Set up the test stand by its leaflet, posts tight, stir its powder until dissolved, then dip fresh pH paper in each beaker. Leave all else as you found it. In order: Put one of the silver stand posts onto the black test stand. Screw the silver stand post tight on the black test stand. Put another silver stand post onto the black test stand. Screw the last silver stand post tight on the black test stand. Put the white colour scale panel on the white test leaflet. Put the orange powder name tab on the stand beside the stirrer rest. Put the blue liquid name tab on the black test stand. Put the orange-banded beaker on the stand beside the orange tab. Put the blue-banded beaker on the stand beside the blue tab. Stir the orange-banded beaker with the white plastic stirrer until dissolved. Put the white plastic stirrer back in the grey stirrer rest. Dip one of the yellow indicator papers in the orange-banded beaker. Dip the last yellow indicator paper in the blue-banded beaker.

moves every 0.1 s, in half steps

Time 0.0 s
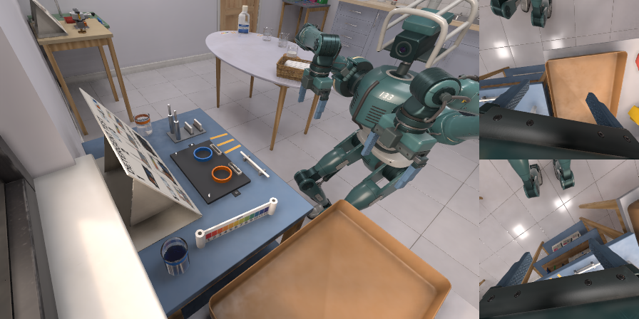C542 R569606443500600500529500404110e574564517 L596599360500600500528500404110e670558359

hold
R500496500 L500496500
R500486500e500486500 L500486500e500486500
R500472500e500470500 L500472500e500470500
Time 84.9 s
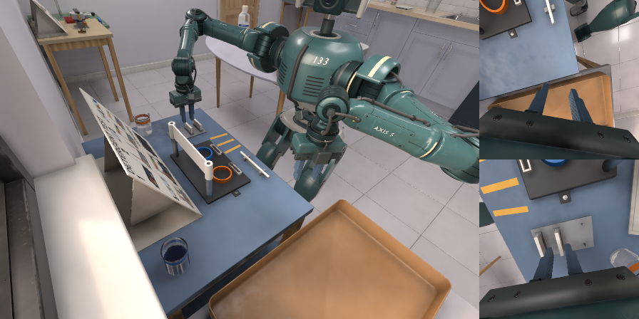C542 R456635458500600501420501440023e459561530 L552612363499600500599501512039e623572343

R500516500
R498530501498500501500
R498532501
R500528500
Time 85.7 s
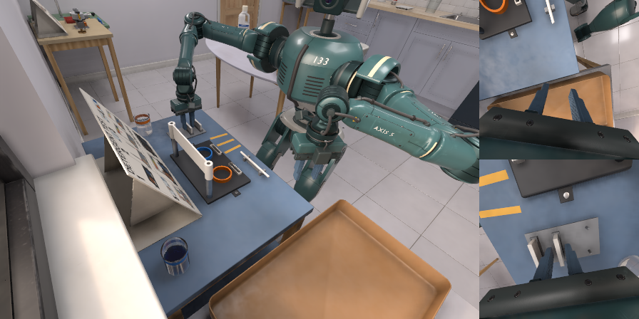C542 R456644458500600500420500440023e458564529 L552612363499600500599501512039e623572343

hold
R500502500
R500500500500500500477
hold
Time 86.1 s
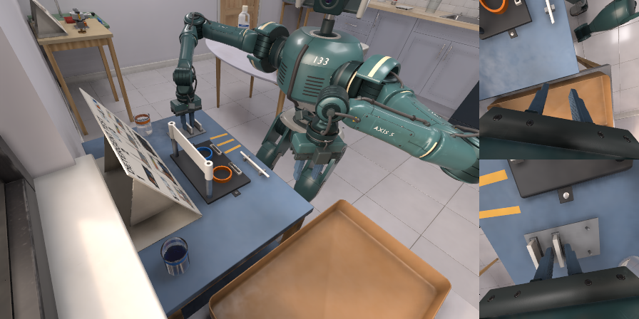C542 R456645458500600500420500440017e458564529 L552612363499600500599501512039e623572343

R500500500
hold
hold
hold
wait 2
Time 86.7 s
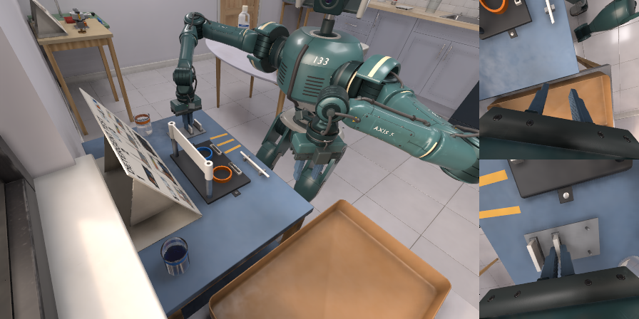C542 R456645458500600500420500440007e458564529 L552612363499600500599501512039e623572343

R500482500
R503462497
R521460479
R541470456e490474453
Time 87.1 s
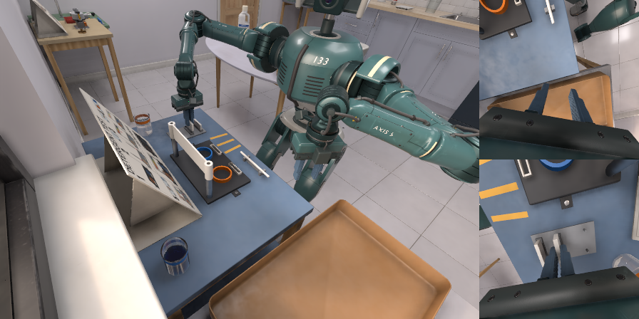C542 R459638455500600500420500440007e458563528 L552612363499600500599501512039e623572343

R554482437502500501500
R564490428502500501500
R567496425502500501500
R566500423502500501500
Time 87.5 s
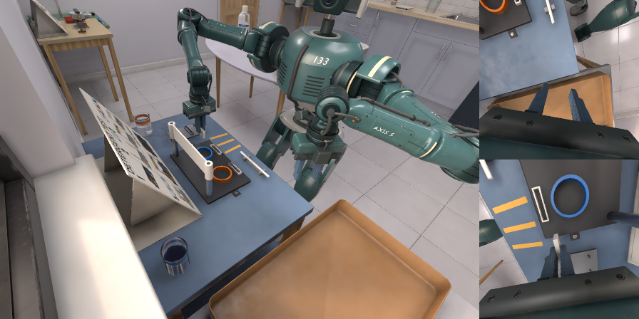C542 R473636439499600503420500440007e455558510 L552612363499600500599500512039e623572343

R566502423502500501500e503486394
R567502425502500501500e511488394
R567502425501500502500e520492395
R567504425501500502500e527498398
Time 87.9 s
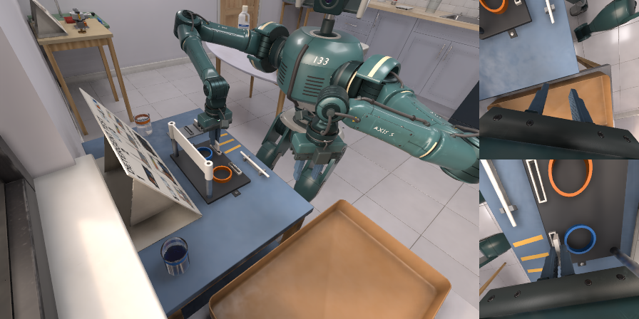C542 R488637423497600505420500440007e457555486 L552612363500600500599500512039e623572343

R567506425502500501500e532506400
R567506425
R560504431501500502500
R551504442501500502500
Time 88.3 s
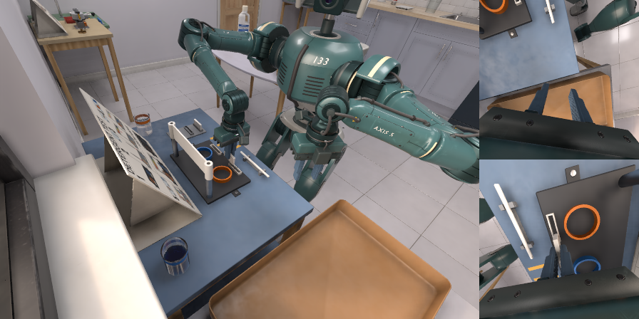C542 R502638407496600507420501440007e465557465 L552612363499600500599501512039e623572343

R536504460501500502500
R522502476
R509500489
hold
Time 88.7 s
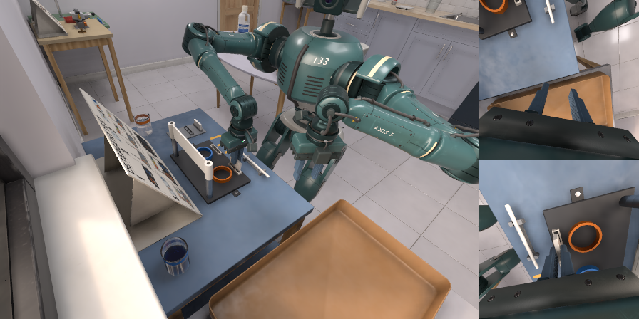C542 R506638402495600507420500440007e470558458 L552612363499600500599501512039e623572343

R500500500
hold
R500500500
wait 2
R498504501502498499500
R499510502
R499512502
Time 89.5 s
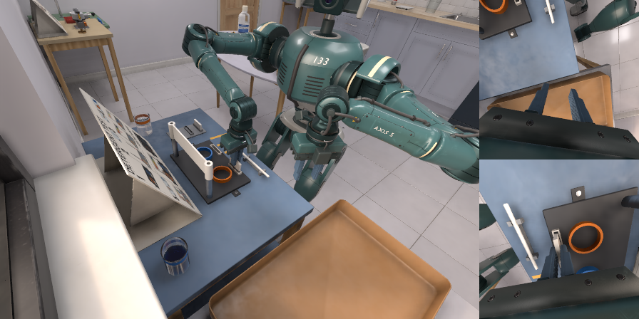C542 R506639403495600508421501439007e470559458 L552612363499600500599501512039e623572343

R500512500
R503508497
R505504494
R503502497492500494500
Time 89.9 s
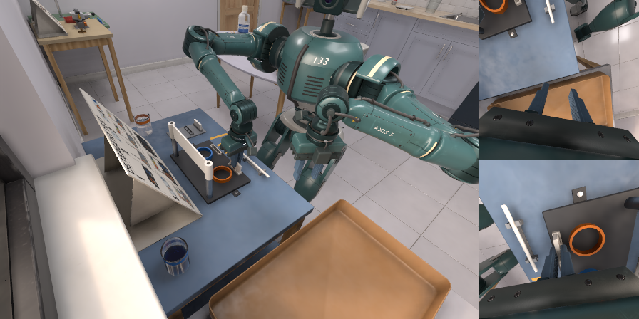C542 R506641402495600507421501439007e470560457 L552612363499600500599501512039e623572343

R500504500486500490500
R500506500489500491500
R500508500
R500510500
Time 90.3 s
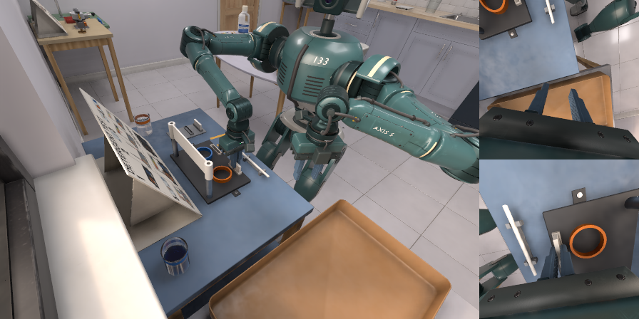C542 R506642402500600501421501439007e467561461 L552612363499600500599501512039e623572343

R500508500
R500504500
hold
hold
R500502500500500500517
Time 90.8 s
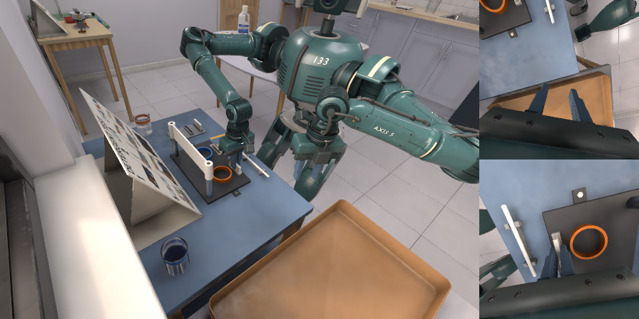C542 R506643402500600501421501439007e467562461 L552612363499600500599501512039e623572343

hold
hold
hold
R500488500
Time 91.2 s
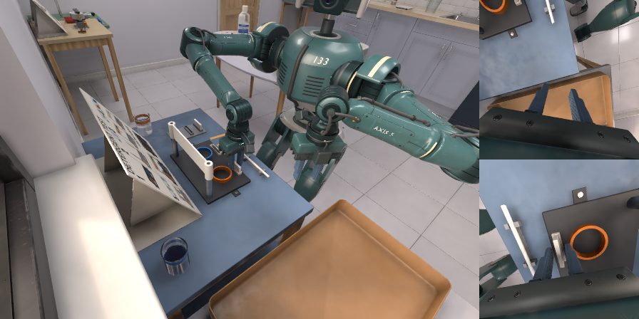C542 R506643402500600501421501439024e467562461 L552612363499600500599501512039e623572343

R500468500
R490458516
R476464539
R460476560e470474566
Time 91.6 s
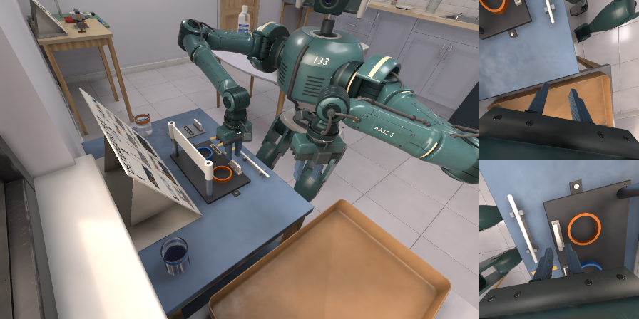C542 R502635408500600501421501439024e464558466 L552612363499600500599501512039e623572343

R450484574
R446492582
R446498584
R445500586
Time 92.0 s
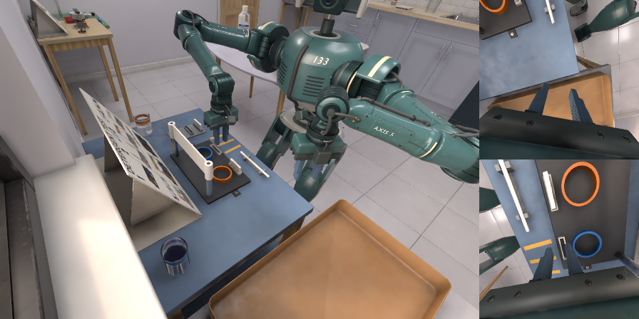C542 R490634426501600500421501439024e457555486 L552612363499600500599501512039e623572343

R445500586
R446502584e492502603
R446502584
R446504584
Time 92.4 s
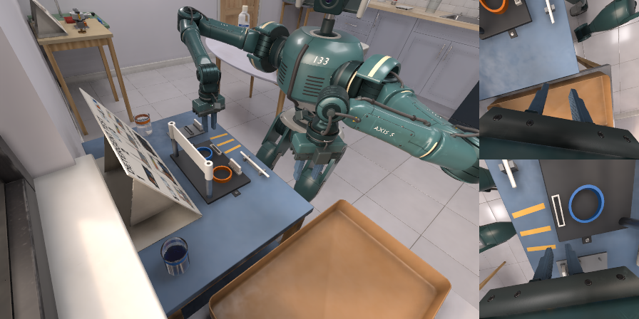C542 R478634445501600500421501439024e455557510 L552612363499600500599501512039e623572343

R444504584
R447504579501502502500
R455506570
R465504555
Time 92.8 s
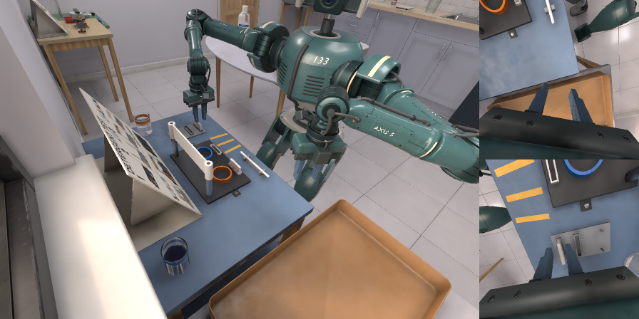C542 R468635461500600500420500440024e459562532 L552612363499600500599501512039e623572343

R476502537502500499500
R487502519
R495502506
R499500502
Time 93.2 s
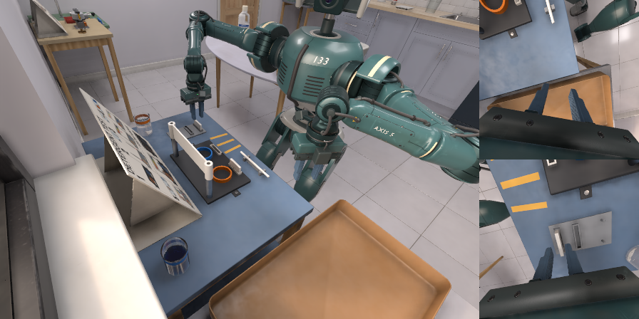C542 R465635465500600501420501440024e462564538 L552612363499600500599501512039e623572343

hold
hold
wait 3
R499520498
R499538498e495504489
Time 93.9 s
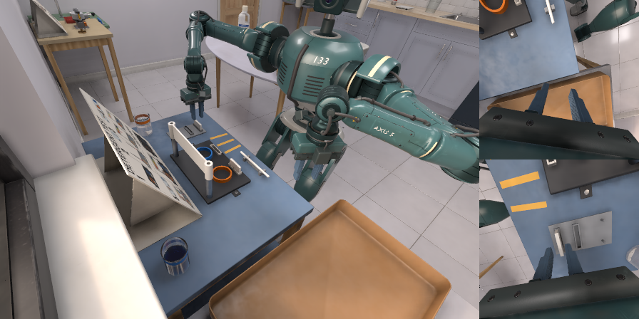C542 R465637465500600501420501440024e461564537 L552612363499600500599501512039e623572343

R498538499e495502489
R499528498498500501500
R500520500
R500512500
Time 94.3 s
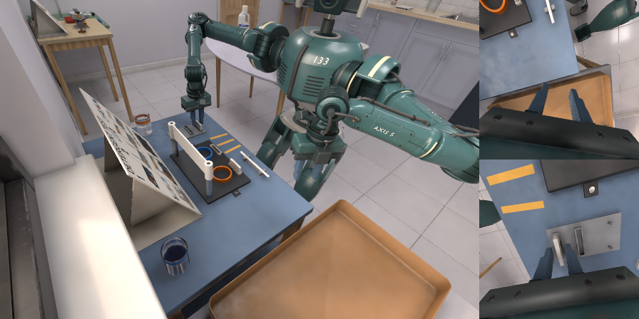C542 R465644465500600500420501440024e461565536 L552612363499600500599501512039e623572343

hold
hold
R501500502500500500476
hold
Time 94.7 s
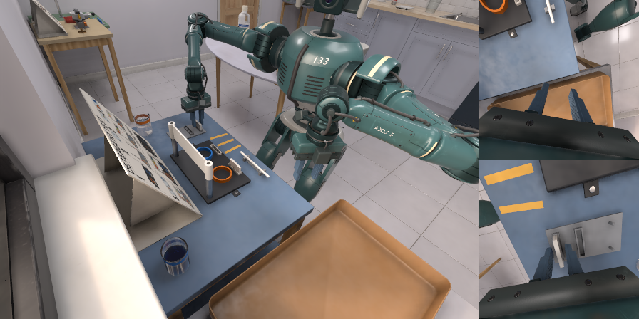C542 R465644465500600500420500440020e460565536 L552612363499600500599501512039e623572343

R500500500
hold
hold
hold
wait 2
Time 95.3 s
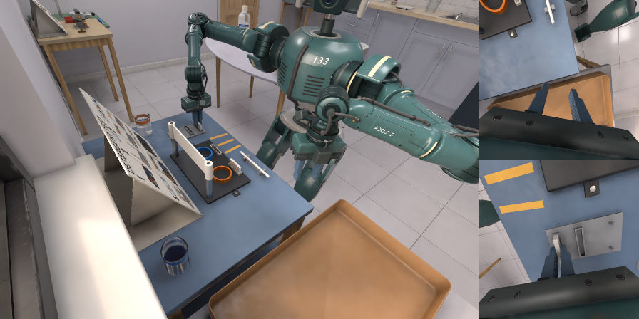C542 R465644465500600500420500440007e460565536 L552612363499600500599501512039e623572343

R500480500
R501462498
R513460479
R525470459502500501500
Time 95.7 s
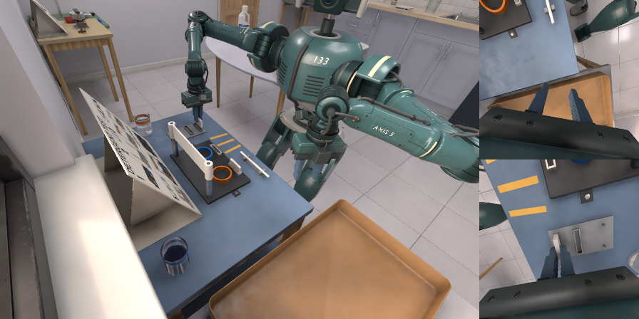C542 R467637462500600500420500440007e460564535 L552612363499600500599501512039e623572343

R534482441
R540492431504500501500
R544498426505500503500
R544502426
